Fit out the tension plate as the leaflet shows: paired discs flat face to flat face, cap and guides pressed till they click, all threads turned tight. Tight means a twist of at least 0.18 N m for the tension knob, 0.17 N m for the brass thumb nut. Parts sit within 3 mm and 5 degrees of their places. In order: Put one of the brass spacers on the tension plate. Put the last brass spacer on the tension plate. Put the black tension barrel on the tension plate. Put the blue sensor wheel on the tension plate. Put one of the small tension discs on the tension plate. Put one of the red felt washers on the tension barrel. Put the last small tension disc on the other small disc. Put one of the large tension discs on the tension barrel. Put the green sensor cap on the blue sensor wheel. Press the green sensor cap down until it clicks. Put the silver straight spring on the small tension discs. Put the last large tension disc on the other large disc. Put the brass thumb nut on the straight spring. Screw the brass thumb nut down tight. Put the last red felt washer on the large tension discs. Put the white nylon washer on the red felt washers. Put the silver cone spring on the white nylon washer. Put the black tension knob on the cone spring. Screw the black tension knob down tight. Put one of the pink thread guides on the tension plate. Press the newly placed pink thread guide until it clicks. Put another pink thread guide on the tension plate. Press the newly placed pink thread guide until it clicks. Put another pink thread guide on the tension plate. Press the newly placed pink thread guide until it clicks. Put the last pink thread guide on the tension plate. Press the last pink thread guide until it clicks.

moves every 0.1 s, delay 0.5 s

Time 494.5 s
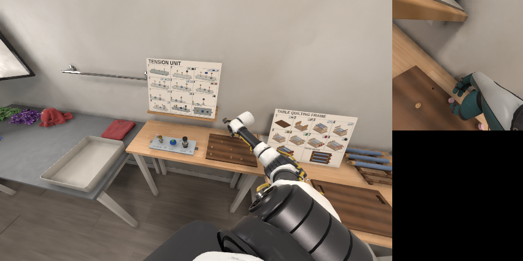C542 R562654412500600500505500600023t515528624i524565625m506566625r491540565l478539559e576602307 E463541

R500506499
R500509498
R499510498
R499508499
R500505499t500505500i500496500m501496500
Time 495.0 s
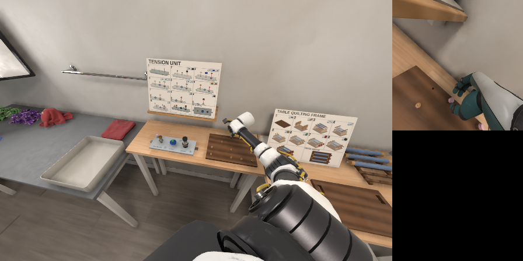C542 R562655412500600500505500600023t515528624i524565625m506566625r491540565l478539559e575603307 E463541

R499502499
R499501499t500505500m500496500
Rt500504500i500496500m500495500
Rt500504500m500495500
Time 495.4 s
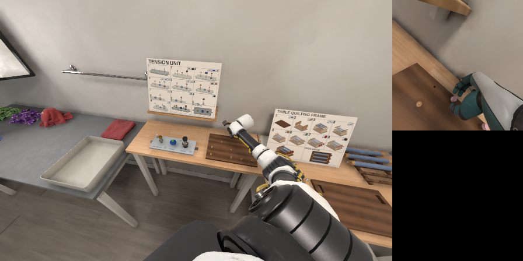C542 R562659411500600500505500600023t515528624i524565625m506566625r491540565l478539559e573605307 E463541

Rt500504500i500496500m500495500
Rt499500500i500496500m499500500
Rt500499500i500496501m500501500
Ri500495500
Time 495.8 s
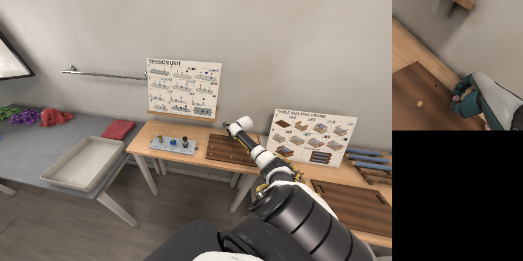C542 R562661412500600500505500600013t515533624i524561625m506561625r491540565l478539559e572606307 E463541

Rt500504499i499499499m500498499
Rt501509497i499498498m500496498r500501499l501501499
Rt501508498i499500499r500500497l501500497
Rt501507498i499498499l501500497
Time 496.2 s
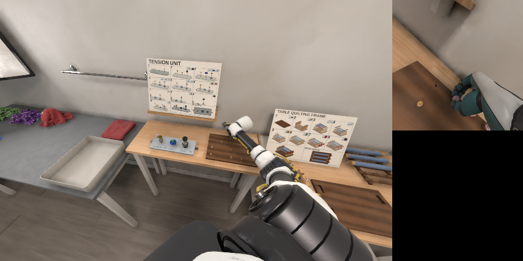C542 R562661412500600500505500600008t515535625i524557625m506558626r491540565l478539559e572606307 E463541

R500497498t500507498i499497499m500496499r500500497l500500497
Rt500508498i499496499r499500497l500500498
Rl500501498
Rm499495498r500500497l501501498
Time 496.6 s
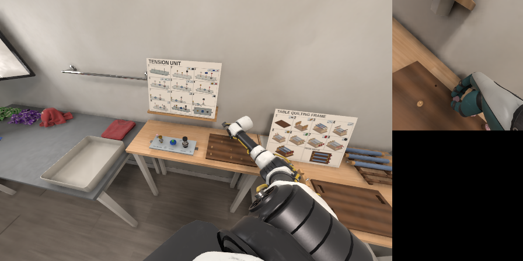C542 R562661412500600500505500600007t515535624i524556625m506559625r491540565l479539559e572606307 E463541

hold
Rr500501498l500501498
R499493498
R499484498
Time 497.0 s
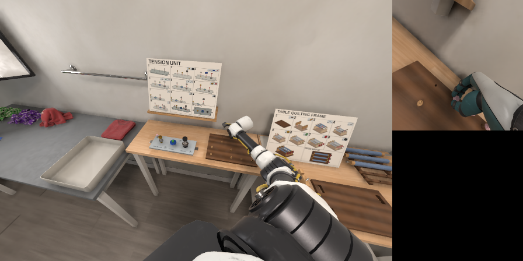C542 R563661411500600500505500600006t515536624i524556625m507559625r490540561l479539555e573605307 E463541

R497477495r500501499l500501499
R493477490
R482481480500501500500
R471486469500502500500r499501499
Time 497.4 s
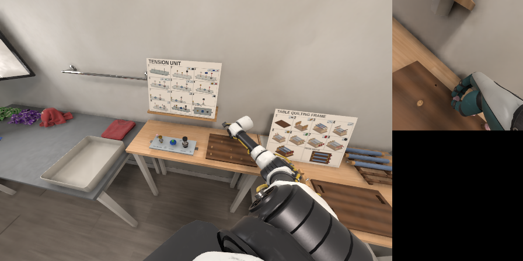C542 R563661411500600500505500600006t515536624i523556625m506558625r490540559l479540553e573605307 E463541

R463491463499502500500
R458494463t500509497m500495497r500501499l500500499
R454495468499501500500t500510496i499496498m500494497r500501499
R451494473500501500500t500511496
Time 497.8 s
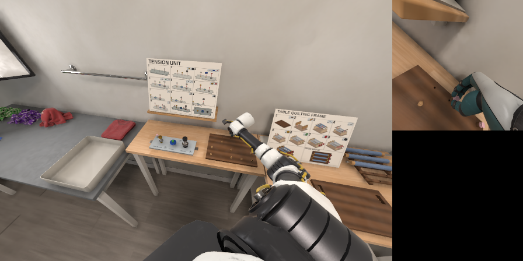C542 R560652409500600500506500600006t515536624i523556625m506558625r490541557l478542552e580601304 E463541

R447492479500501500500
R445491484500501500500
R445490488499501500500
R445489491499501500500t500509498i500497499m500495498
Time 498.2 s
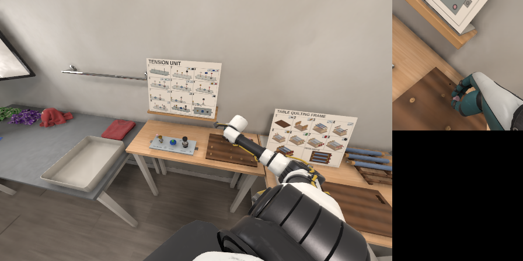C542 R544649394500600500508500600006t515536624i523556625m506558625r490542556l478542551e582605298 E463541

R445490492500501500500t500507498
R445491492500501500500
R445492493500501500500i499498500
R444494495500501500500
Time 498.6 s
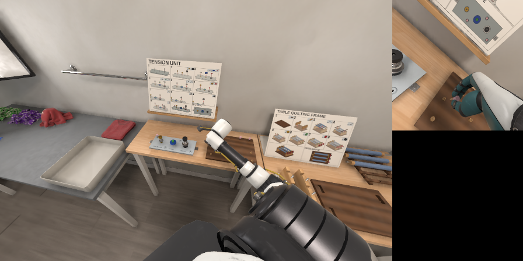C542 R525647386500600501510499600005t515537624i523556625m506558625r490543556l478542551e565619296 E463541

R445498497500501500500
R445502500
R446507504501501500500
R448512507
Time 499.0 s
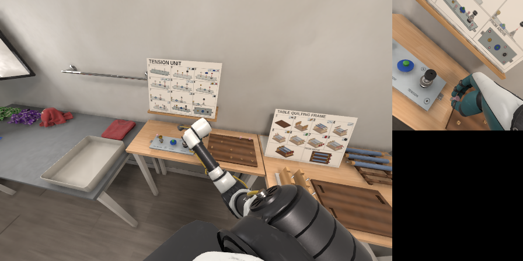C542 R502643383500600500511500599006t515536624i524555625m506558625r490543556l478542551e534628294 E463541

R450516509
R453521511t500509497i500497498
R463522510t500510497i499496498m500494497
R476520506500501501500t500511496
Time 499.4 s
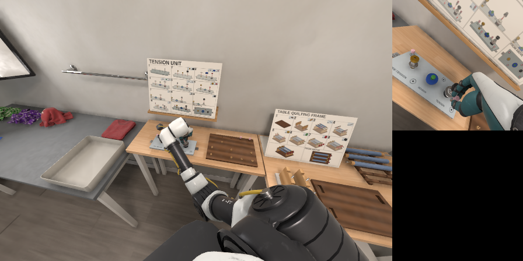C542 R475643382500600500513500599006t515536624i523556626m506558625r490543556l478542551e504623292 E463541

R489513503
R497506500
Rt500508497i500497499
R501498499t500506499i500498500m499495498
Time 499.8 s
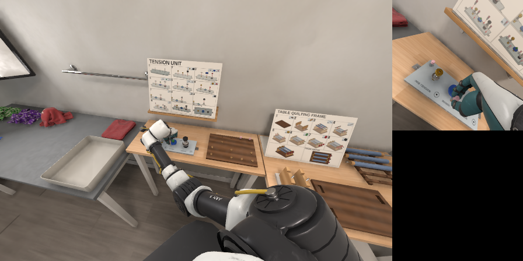C542 R454652387501600500513500599006t515536624i524556625m506558625r490543556l478542551e491615295 E463541

hold
Rt500507498
Rm500495498
hold
